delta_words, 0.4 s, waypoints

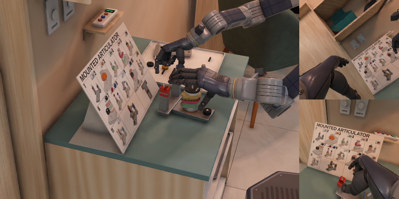R 86 890 1497, -23 88 -42, -94 -8 34, 32, tips 15 14 124, 15 79 126, 7 44 74, -10 40 66, -21 39 59. L 135 777 1200, -62 74 27, 68 68 -29, 96, tips 15 12 123, 21 -106 124, 4 -106 125, -13 -107 122, -28 -104 102. Base. Camera 1054, 2 56 83, 100 -3 0

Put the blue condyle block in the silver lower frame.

R right 20 up 14 away 83 tipaway 11 ccw 25 tipleft 15 close 8t499507500i500494499m499500500r500501500l500500501 L right 1 up 1 away 1 tipaway 0 B500500500
